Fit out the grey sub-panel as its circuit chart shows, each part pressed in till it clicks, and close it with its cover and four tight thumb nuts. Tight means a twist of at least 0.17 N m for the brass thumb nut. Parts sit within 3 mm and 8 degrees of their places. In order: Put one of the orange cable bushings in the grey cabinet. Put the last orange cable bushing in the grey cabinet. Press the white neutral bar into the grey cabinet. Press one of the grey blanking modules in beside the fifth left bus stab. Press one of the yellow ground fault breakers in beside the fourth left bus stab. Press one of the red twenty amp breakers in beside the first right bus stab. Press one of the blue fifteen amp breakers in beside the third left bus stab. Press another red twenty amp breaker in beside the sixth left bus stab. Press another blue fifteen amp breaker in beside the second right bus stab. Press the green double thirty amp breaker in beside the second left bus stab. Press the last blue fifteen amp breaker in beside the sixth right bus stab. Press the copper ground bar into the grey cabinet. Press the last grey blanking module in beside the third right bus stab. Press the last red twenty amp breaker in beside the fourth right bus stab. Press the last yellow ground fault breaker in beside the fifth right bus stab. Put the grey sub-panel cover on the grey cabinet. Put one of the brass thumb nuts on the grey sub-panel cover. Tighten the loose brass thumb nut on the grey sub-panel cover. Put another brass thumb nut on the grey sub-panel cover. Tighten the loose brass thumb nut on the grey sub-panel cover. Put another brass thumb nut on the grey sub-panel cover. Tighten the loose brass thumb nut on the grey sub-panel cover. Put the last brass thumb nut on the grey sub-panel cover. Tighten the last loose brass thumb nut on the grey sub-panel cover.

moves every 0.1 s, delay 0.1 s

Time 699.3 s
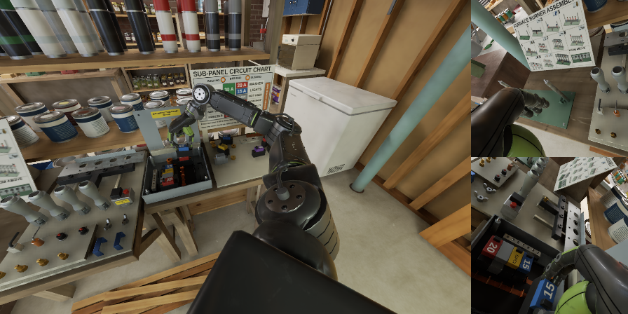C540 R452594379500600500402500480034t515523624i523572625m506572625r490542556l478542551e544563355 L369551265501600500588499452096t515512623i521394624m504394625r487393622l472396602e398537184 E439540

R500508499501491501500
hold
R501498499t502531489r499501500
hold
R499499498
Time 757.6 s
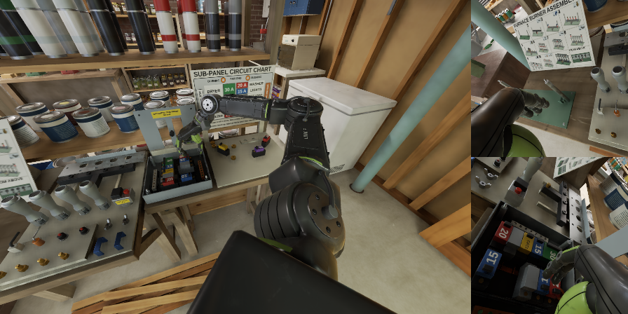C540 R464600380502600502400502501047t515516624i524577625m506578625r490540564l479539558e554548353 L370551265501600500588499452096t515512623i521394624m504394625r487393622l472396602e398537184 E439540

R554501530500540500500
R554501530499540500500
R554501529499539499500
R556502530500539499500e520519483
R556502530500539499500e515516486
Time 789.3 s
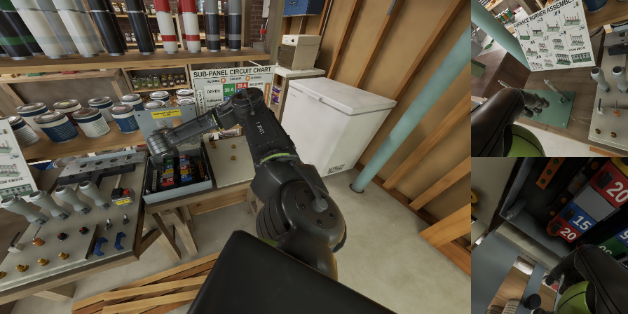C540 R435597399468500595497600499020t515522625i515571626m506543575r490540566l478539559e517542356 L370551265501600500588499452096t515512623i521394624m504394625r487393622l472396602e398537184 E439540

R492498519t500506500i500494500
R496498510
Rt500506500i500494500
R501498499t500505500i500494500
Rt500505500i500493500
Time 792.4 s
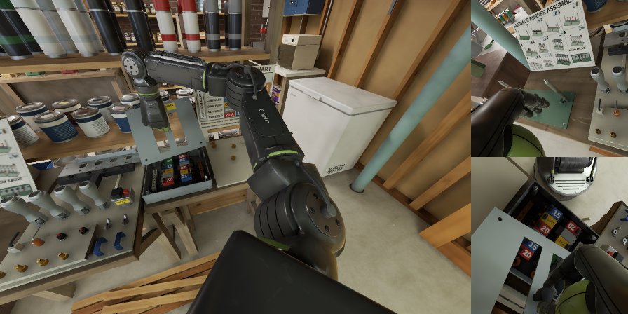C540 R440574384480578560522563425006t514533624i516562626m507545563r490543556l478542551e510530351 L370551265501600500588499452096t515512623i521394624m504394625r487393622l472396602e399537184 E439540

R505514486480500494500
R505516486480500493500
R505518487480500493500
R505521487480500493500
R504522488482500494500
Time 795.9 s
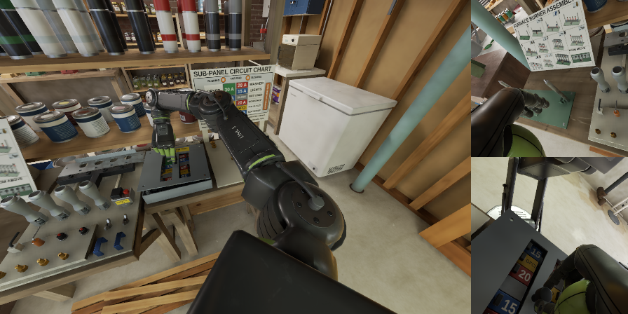C540 R445601371496600506528507404006t517532624i515562626m507545563r490543556l478542551e496543349 L370551264501600500588499452096t515512623i521394624m504394625r487393622l472396602e399537184 E439540

hold
hold
Rt501531486
hold
hold
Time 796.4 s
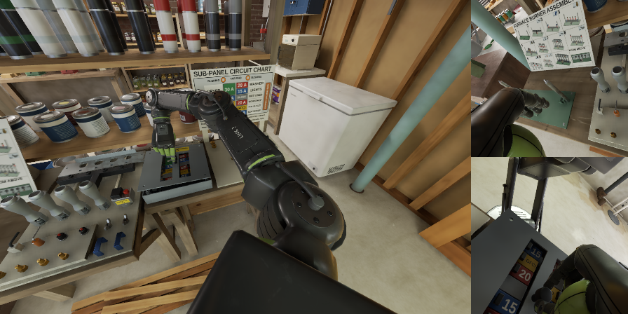C540 R445601372496600506528506404006t517532624i515562626m507545563r490543556l478542551e496543349 L370551264501600500588499452096t515512623i521394624m504394625r487393622l472396602e399537184 E439540

R501497498500498500500
R501497498500497500500
hold
hold
R501497499500502499500
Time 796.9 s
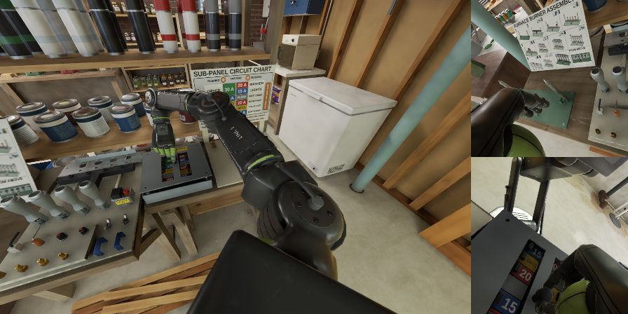C540 R445601372496600505530506405006t516532624i515562626m507545563r490543556l478542551e495543349 L370551264501600500588499452096t515512623i521394624m504394625r487393622l472396602e399537184 E439540

R502497499499505499500
hold
hold
hold
R501496498501500499500e494498497
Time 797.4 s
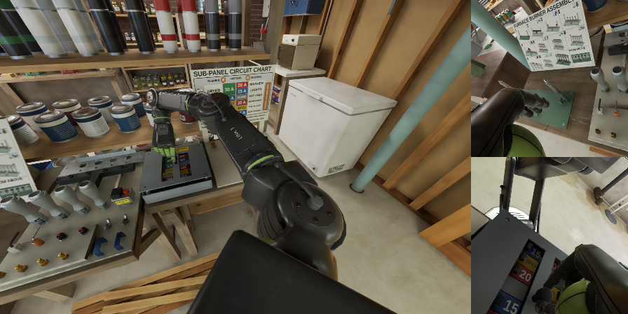C540 R445601372497600504526505404006t515532624i515562626m507545563r490543556l478542551e495544349 L370551264501600500588499452096t515512623i521394624m504394625r487393622l472396602e399537184 E439540

R501497498502501499500e496498499
R500498497e498498499
R501500497
R501501498
R501503498500501500500
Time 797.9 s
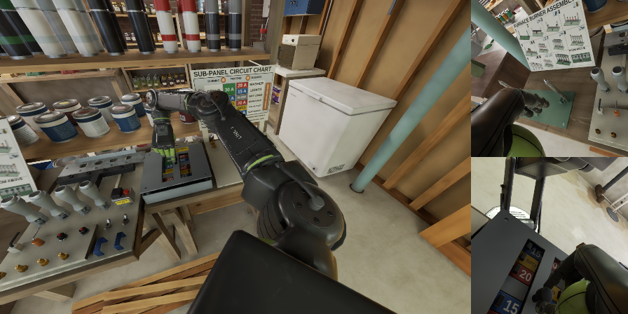C540 R445601372498600506525506403006t515532624i515562626m507545563r490543556l478542551e495543349 L370551264501600500588499452096t515512623i521394624m504394625r487393622l472396602e399537184 E439540

R501503498
R501503498
R501502498
R501502498
R501502498
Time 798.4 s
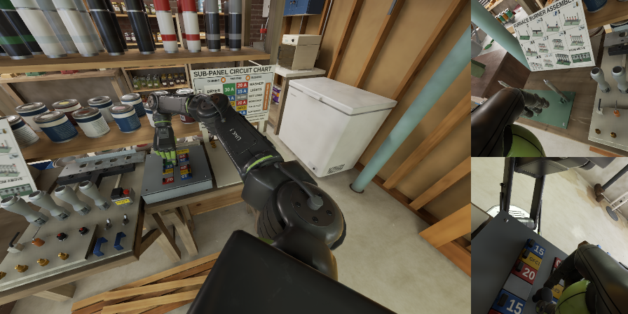C540 R445605372498600506524506403006t515532624i515562626m507545563r490543556l478542551e495544349 L370551264501600500588499452096t515512623i521394624m504394625r487393622l472396602e399537184 E439540

R501502498
R501501499
hold
hold
hold
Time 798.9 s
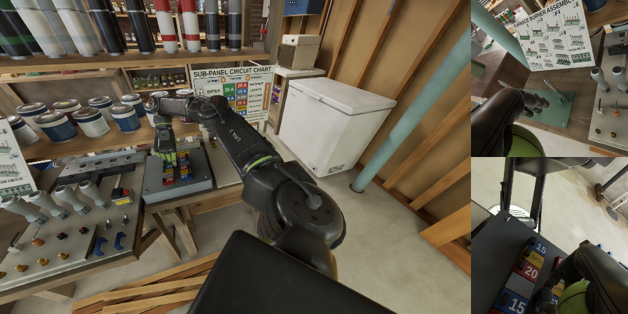C540 R445607372498600506524506403006t515532624i515562626m507545563r490543556l478542551e494546349 L370551264501600500588499452096t515512623i521394624m504394625r487393622l472396602e398537184 E439540

R501492498
R501485498
R501480498
R501481498
R501488498
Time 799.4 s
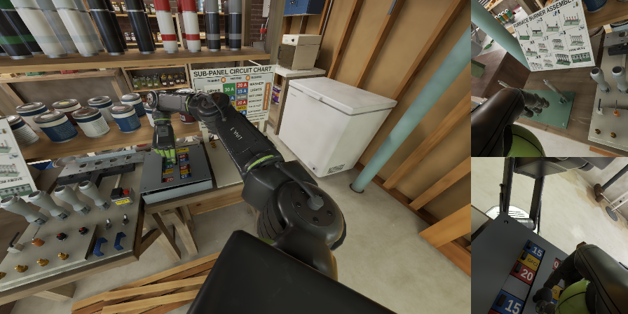C540 R445602372498600506524506403006t515532624i515562626m507545563r490543556l478542551e495544349 L370551264501600500588499452096t515512623i521394624m504394625r487393622l472396602e399537184 E439540

R501494498
R501497498
hold
hold
R501498499499501501500
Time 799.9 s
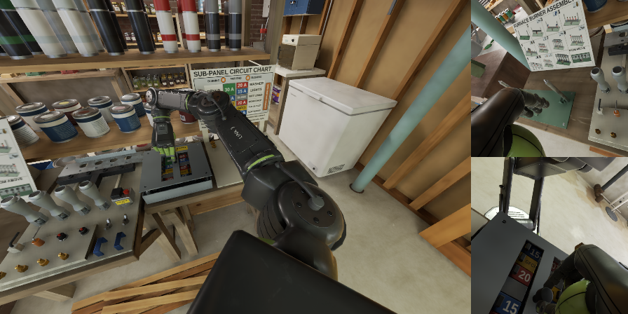C540 R445600372498600506524506403006t515532624i515562626m507545563r490543556l478542551e495543349 L370551264501600500588499452096t515512623i521394624m504394625r487393622l472396602e399537184 E439540

R501499499498502501500
hold
R501497498
hold
hold
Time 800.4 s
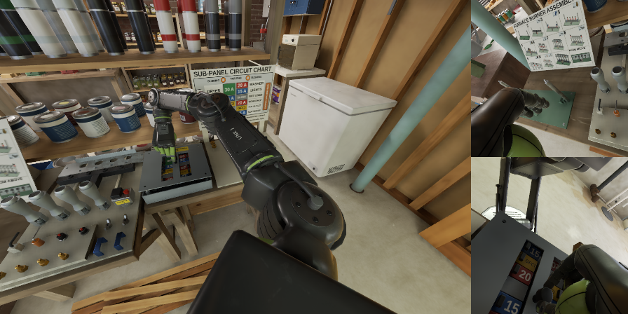C540 R445601372498600504523504403006t515532624i515562626m507545563r490543556l478542551e495544349 L370551264501600500588499452096t515512623i521394624m504394625r487393622l472396602e399537184 E439540

hold
R501497498500501498500
R501499498
R500501497
R501502498501500500500
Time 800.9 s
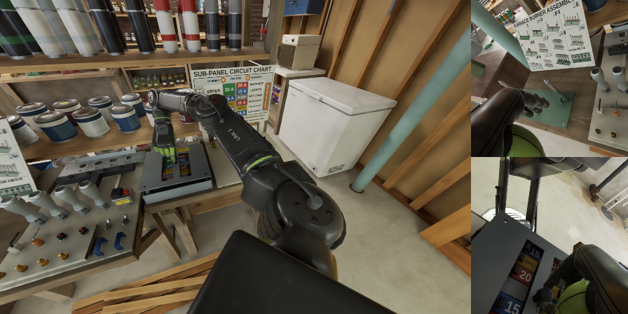C540 R445601372500600504522504402006t515532624i515562626m507545563r490543556l478542551e493544348 L370551264501600500588499452096t515512623i521394624m504394625r487393622l472396602e399537184 E439540

R501502498
R501502498
R501502498
R501504498
R501504499
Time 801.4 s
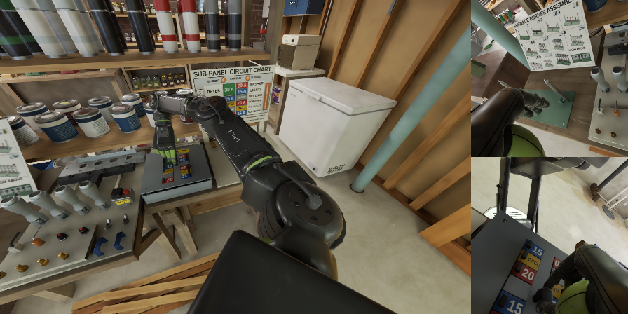C540 R445604372500600504522504403006t515532624i515562626m507545563r490543556l478542551e493546349 L370551264501600500588499452096t515512623i521394624m504394625r487393622l472396602e398537184 E439540

R501503499
R501502498
R501501498
hold
hold
Rt504523491i505474489
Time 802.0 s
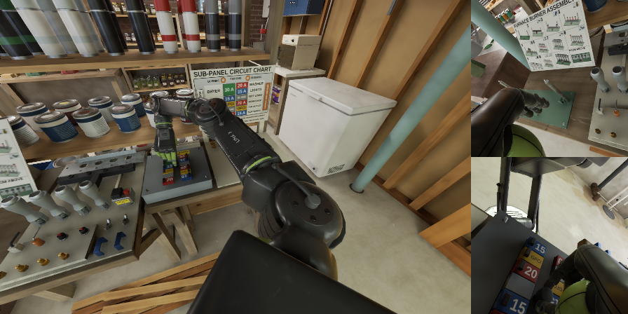C540 R445607372499600504522504403006t515533624i515562626m507545563r490543556l478542551e493547349 L370551265501600500588499452096t515512623i521394624m504394625r487393622l472396602e398537184 E439540

R501498499t501508498i501491498
R501497499t500499500i500501500
Rt500497500i500503500
Rt500495500i500504500
Rt500491500i500507499m500499505r500498504l501498502
Rt500493500m500499504r500499504l500499503
R501499498t500497500i500503499m500499507r500498507l500498506
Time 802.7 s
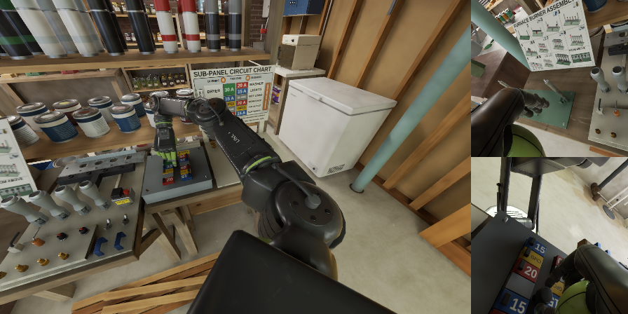C540 R445606373500600504522504403015t515526624i515568626m507544564r490542557l478541552e493547349 L370551265501600500588499452096t515512623i521394624m504394625r487393622l472396602e399537184 E439540

Rm500500506l500500504
R501497499500501500500t500499500m500500506r500500504l500500502
R503490501499506501500m500500502r500500502l501500502
R507482505499512503500m500500502r500500502l500500502
R517483518499520506500r500500502
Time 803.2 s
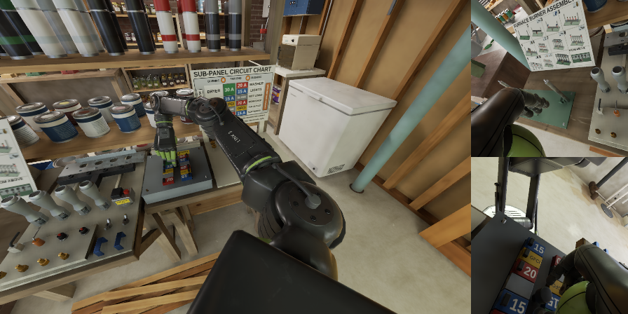C540 R445605373499600504518504402020t515523624i515571625m507543573r490541564l478540557e494547349 L370551265501600500588499452096t515512623i521394624m504394625r487393622l472396602e399537184 E439540

R525488530499528508500l500500501
R530494537500533509500
R531498539501535510500
R532501539502535510500l501499500
R531501538504535510500
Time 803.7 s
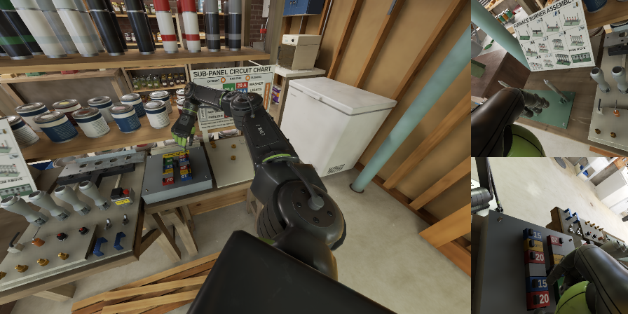C540 R457600390487599508465503406020t515522624i515571625m507543574r490541566l478540559e519546356 L370551265501600500588499452096t515512623i521394624m504394625r487393622l472396602e398537184 E439540

R530501537506535509500
R529501537506534508500
R528502535507533506500
R525502532507530505500
R519501524506523504500
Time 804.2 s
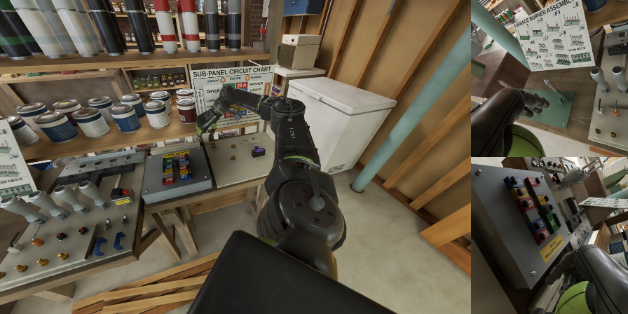C540 R473602412483594529415501447020t515522624i515571625m507543574r490540566l479539559e546550355 L369551264501600500588499452096t515512623i521394624m504394625r487393622l472396602e398537184 E439540

R512500515504515502500
R505499506
R502499501501502500500
hold
hold
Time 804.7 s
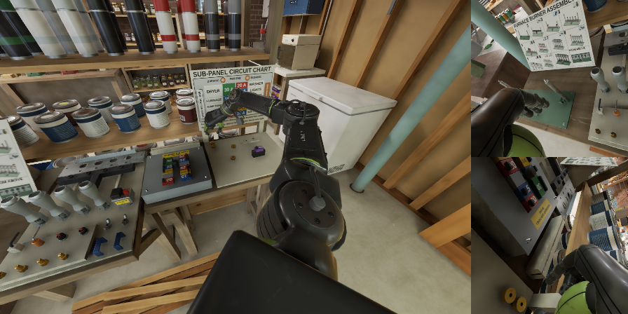C540 R479603420487592538405500469020t515522624i515571625m507543574r490540566l479539559e553551353 L369551264501600500588499452096t515512623i521394624m504394625r487393622l472396602e398537184 E439540

R499510502501499500500
R497523506
R495532511500499500500
R494534514e471506508
R495530512
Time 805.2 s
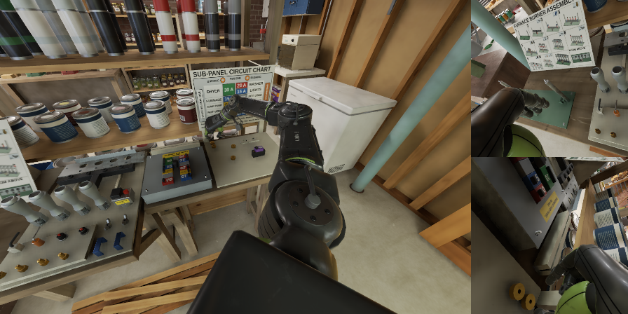C540 R478612423487591538405500468020t515522624i515571625m507543574r490540566l479539559e548553355 L369551265501600500588499452096t515512623i521394624m504394625r487393622l472396602e398537184 E439540

R497521508t500505500i500495500
R500510503t500511500i500489500
Rt500502500i500499500
Rt501506499i501494499m500500499r500500499l500500499
R500498498t501510497i501490497m500500497r500500497l500500497
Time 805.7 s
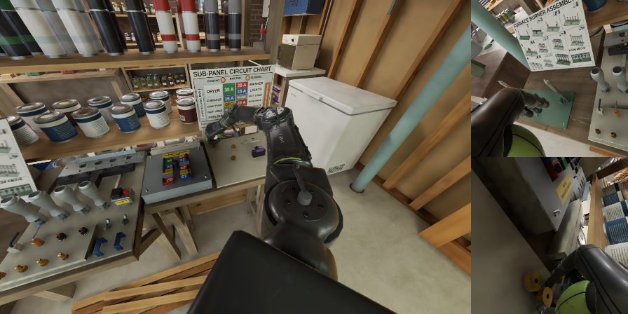C540 R477622427487591538405500468011t515528624i515566626m507543574r490540566l479539559e539556357 L369551264501600500588499452096t515512623i521394624m504394625r487393622l472396602e398537184 E439540

Ri501490498l501500497
Rm500500497r500500497
Rm500500497r500500497l501501498
Rt501509498i502491498m500500497l500500498
Rt501510498m500500497r500500497l500500498
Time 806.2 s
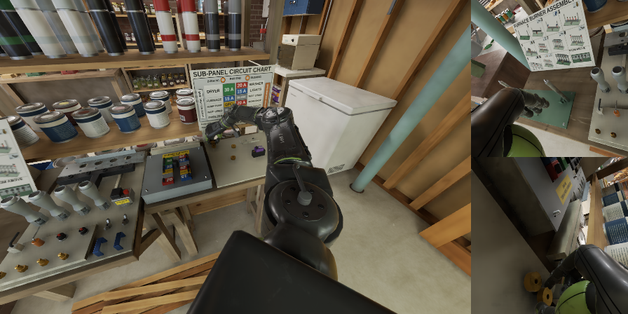C540 R477622427487591539405500468009t515530624i515564625m507543570r490540562l479539556e539556357 L369551264501600500588499452096t515512623i521394624m504394625r487393622l472396602e398537184 E439540

Ri501490497m500500497l500500498
R501497498t501511497i501489497m500500497r500501497l500501498
R502487494m500500497l500501498
R504474489t501512497r500501498
R507461482m500501498l500501499
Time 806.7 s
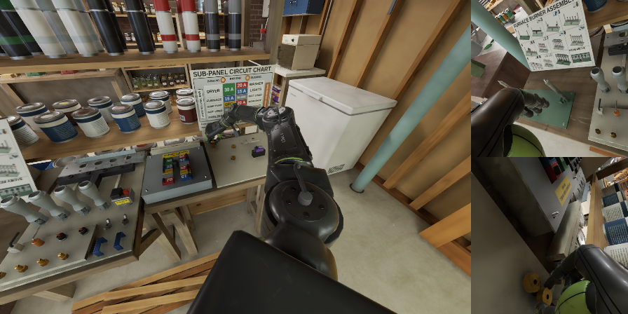C540 R477620426487591538405500468008t515530624i516564625m507544565r490541558l479540552e541555356 L369551264501600500588499452096t515512623i521394624m504394625r487393622l472396602e398537184 E439540

R507452476500499500500i502488496r500501499
R497452469500496500500t501512497l500501499
R483462463500493499500t501514496i502486496r499501499
R468482460500491499500i501487496r499501499
R461501461500491500500
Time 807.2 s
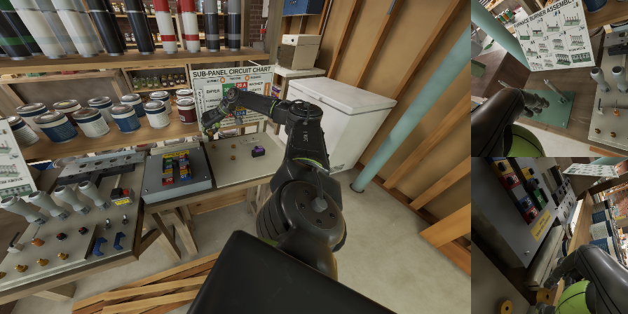C540 R475599413485591538407500463009t515530624i516563625m507545563r490542557l478542551e555551353 L369550264501600500588499452096t515512623i521394624m504394625r487393622l472396602e398537184 E439540

R471515473499493500500
R488518488499496500500
R499512497
R501503499
hold
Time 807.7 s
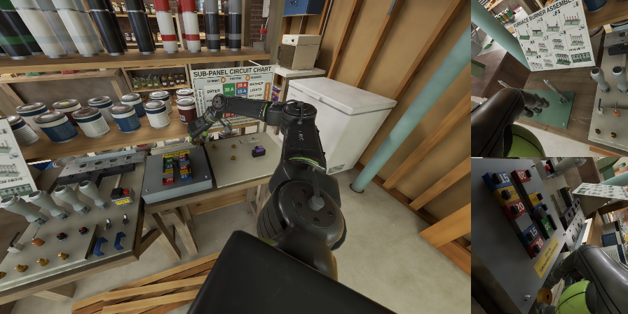C540 R463605402482592536412500453009t515530624i515563625m507545563r490543556l478542551e552551354 L369551265501600500588499452096t515512623i521394624m504394625r487393622l472396602e398537184 E439540

R500498498
hold
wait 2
R500499499
hold
hold
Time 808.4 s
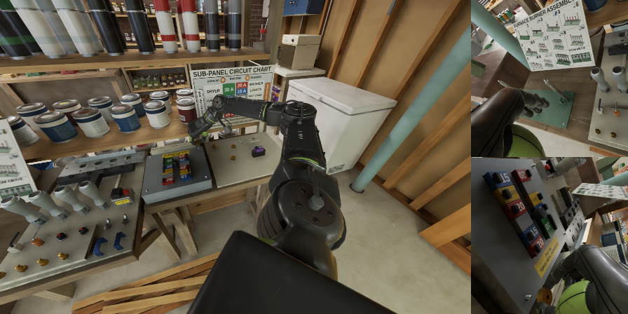C540 R463605402481592536412500453009t515530624i515563625m507545563r490543556l478542551e552551354 L369551264501600500588499452096t515512623i521394624m504394625r487393622l472396602e398537184 E439540

hold
R501502499501500501500
R502506499
R502506499
R501504499
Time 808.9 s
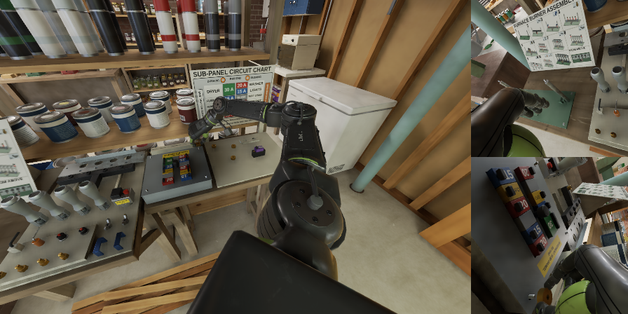C540 R463607402481591536412500453009t515530624i515563625m507545563r490543556l478542551e552552354 L369551265501600500588499452096t515512623i521394624m504394625r487393622l472396602e398537184 E439540

R500504499
R500504498
R500503498
R501503498
R501502499
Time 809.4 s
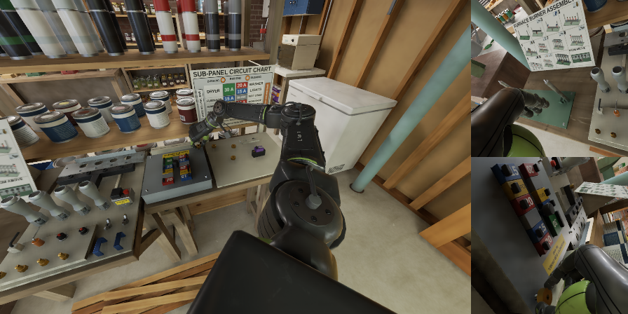C540 R463610402481591536412500453009t515530624i515563625m507545563r490543556l478542551e552552354 L369551265501600500588499452096t515512623i521394624m504394625r487393622l472396602e398537184 E439540

R501501499
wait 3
R500500499
hold
R500500499
R500501499
hold
hold
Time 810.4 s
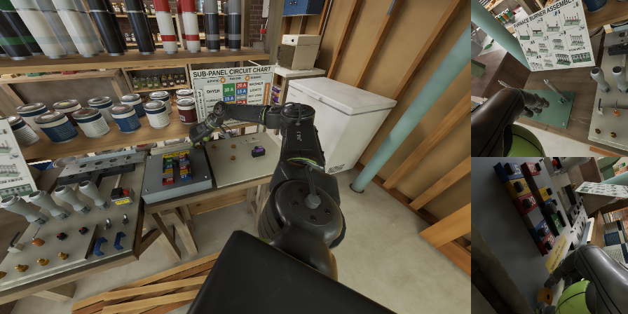C540 R463611402480591536412500453008t515531624i515563625m507545563r490543556l478542551e551552354 L369551265501600500588499452096t515512623i521394624m504394625r487393622l472396602e398537185 E439540

R501499499t501507498i501493498
R500498499499502500500t501500500i500499500
R500499500495514501500t500498500i500502500
R499499501491527501500t500496500i500504500
R500498501488533501500t500496500
R499498501487535501500
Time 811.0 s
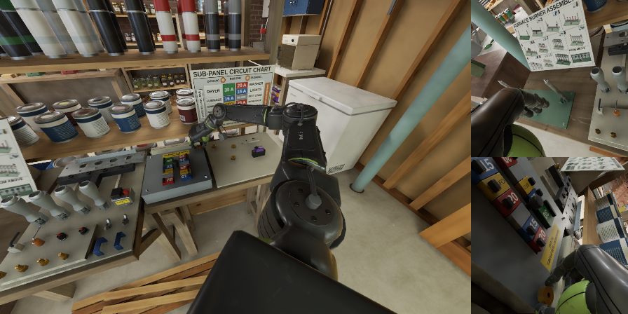C540 R463611402489594532402495479014t515527624i515568625m507545563r490543556l478542551e553552354 L369551265501600500588499452096t515512623i521394624m504394625r487393622l472396602e398537184 E439540

R499498501487536502500i500501500
R499498501487536502500
R500498501487536502500
R500498501488535501500i500499500e491495502
R499498502489533501500m500499502r500499502l500499501
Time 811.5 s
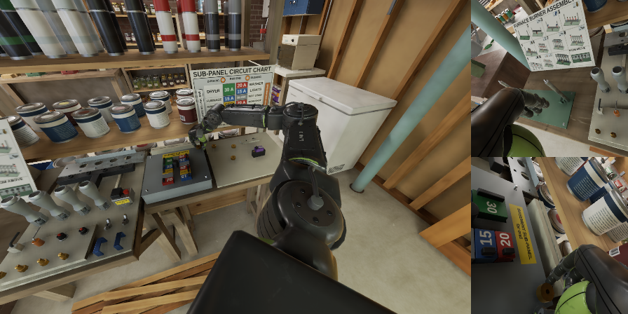C540 R463611403500599511411495545017t515525624i515570625m507545563r490543556l478542551e553552354 L369551265501600500588499452096t515512623i521394624m504394625r487393622l472396602e398537184 E439540

R500498502490529502500m500499504l501498502
R500499500494518501500t500499500m500499505r500500503l501499503
Rm500500506r500500504
R501498498500501500500m500500503r500499503l500499505
Rm499500502r500500502
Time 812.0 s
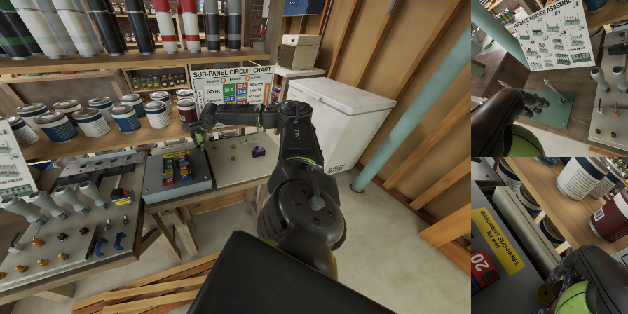C540 R463611403500600500432500573017t514524624i515569625m507543570r490542560l479540554e549551355 L369551265501600500588499452096t515512623i521394624m504394625r487393622l472396602e398537184 E439540

Rm499500502r500500502l500499504
Rt501501500i500499500m499500504r500499505l501500503
Rt501505499i501495499m500500502r500499503l501500501
R500499499t501500500i500499500m500501502r500499503l501500501
R499499498t500500501r500500501
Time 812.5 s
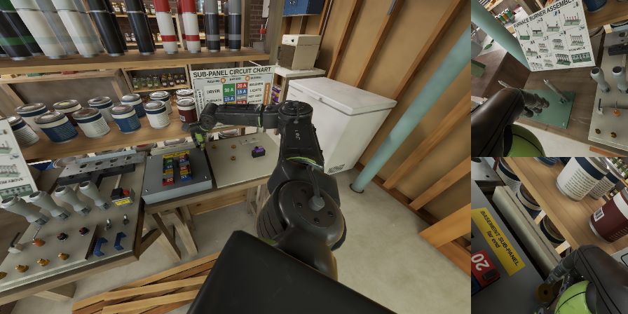C540 R463611403500600500432500573013t515527624i516567625m506543573r490540565l479539559e550551355 L369551265501600500588499452096t515512623i521394624m504394625r487393622l472396602e398537184 E439540

R498500497t500499500
Rm500500501
hold
R500498499
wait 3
Rt500503501i500495500
hold
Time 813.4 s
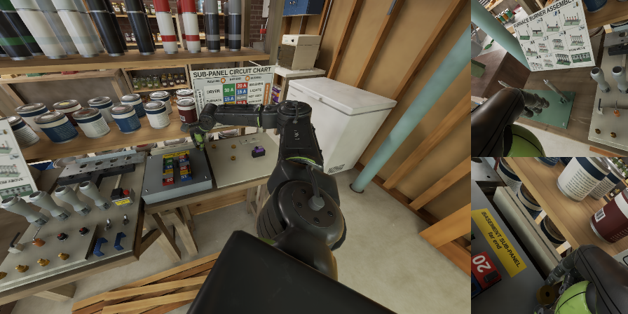C540 R462612403500600500432500573015t515526624i515568625m506543574r490540566l479539560e549551355 L369551265501600500588499452096t515512623i521394624m504394625r487393622l472396602e398537184 E439540

Rt500504500i500494500
Ri500499500
Rt500506498i501493498m500500499r500500499
Rt501511497i502488496m500500497r500500497l500500498
Rt501515496i502484495l501500497
Rm500500497r500500497
Rm500500497r500500497l501501497
Rm500500497r500500497
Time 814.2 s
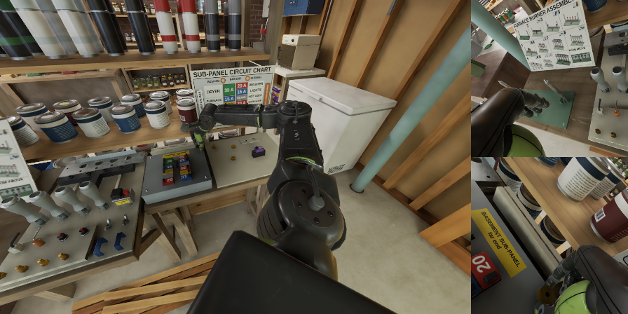C540 R462612403500600500432500573009t516529624i515564625m506544571r490540563l479539557e549551355 L369551264501600500588499452096t515512623i521394624m504394625r487393622l472396602e398537184 E439540

Rm500500497r500500497l500500498
Rm500500497r500500497l500500498
hold
Rt500509497i502489497m500500497r500501498l500501498
Rt500506498i501493498m500500497
Rm500501498r500501499l500501499
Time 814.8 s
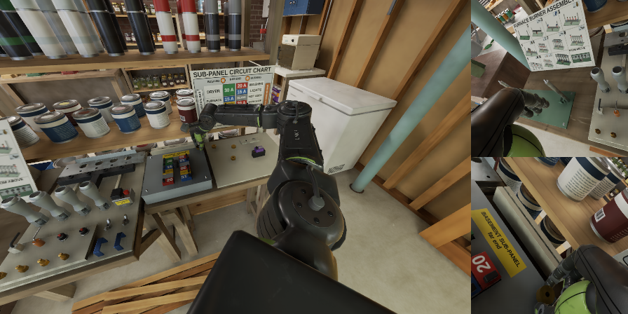C540 R462612403500600500432500573010t515529624i515564625m506544566r490540558l479540553e549551355 L369551264501600500588499452096t515512623i521394624m504394625r487393622l472396602e398537184 E439540

Rt500506499r499502500
Rm500500501
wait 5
Rt500508498m500500501r500500501l500500501
Rt500496500i500504500m500500502r500500502l500500502
Rt498495500i501505500m500500503r500499503l500499502
Rt493497500i507503500m500500503l501499502
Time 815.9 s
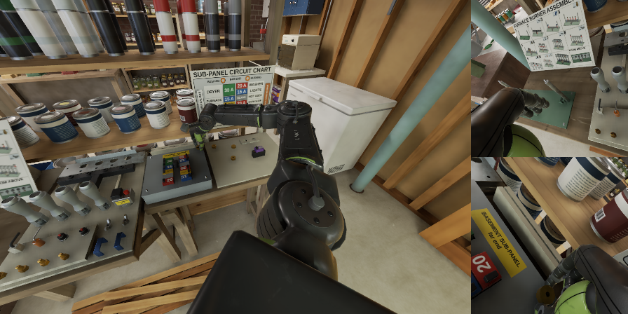C540 R462612403500600500432500573013t515527624i515567625m507544566r490542559l478541553e549551355 L369551264501600500588499452096t515512623i521394624m504394625r487393622l472396602e398537184 E439540

Rt487502500i512498500m500500503r500500502
Rt486506500i514494500l501500501
Rt490508500i509492500m500500502r500500502l500500501
Rt499510500i501491499l500500501
Rt508513499i494487497l500500501
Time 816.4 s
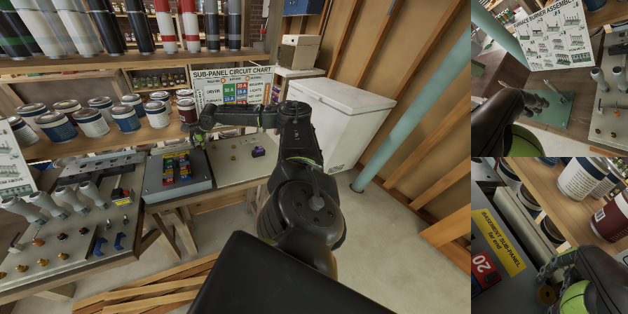C540 R462612403500600500432500573007t499531625i531562626m507544570r490542562l479540556e549551355 L369551265501600500588499452096t515512623i521394624m504394625r487393622l472396602e398537184 E439540

Rt512515498i492485495m500500501
Rt513508499i495490497r500500501
Ri495490496
Rt512508498i494490496l501500501
Rt512509497
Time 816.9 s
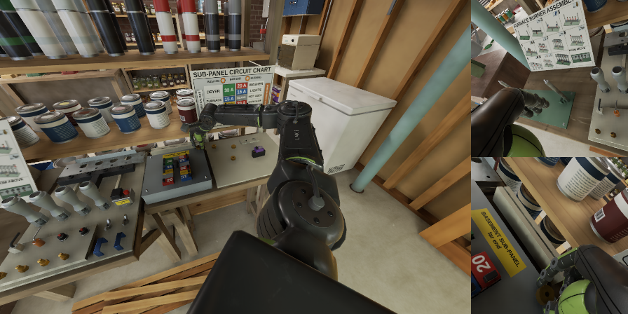C540 R462612403500600500432500573002t505535625i527559626m506544571r490542563l478540556e549551355 L369551265501600500588499452096t515512623i521394624m504394625r487393622l472396602e398537184 E439540

Rt512511496i494489495
Rt512512496i494488495
Rt512513496m500500501
Rt511514495i496487495
hold
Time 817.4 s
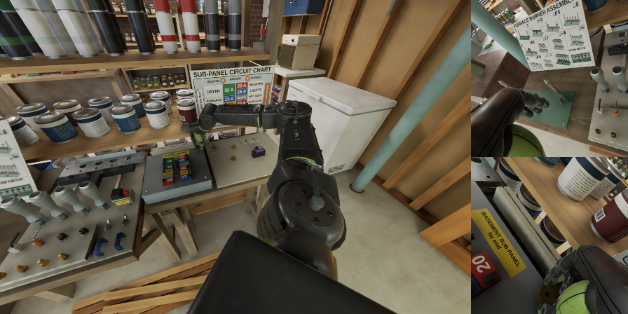C540 R462612403500600500432500573008t512530625i519563626m506544572r490542564l479540557e549551355 L369551264501600500588499452096t515512623i521394624m504394625r487393622l472396602e398537184 E439540

Rt502498500i497502500
Rt501495500i499505500
Rt500495500i500505500
Rt495497500i504503500
Rt489501500i510499500
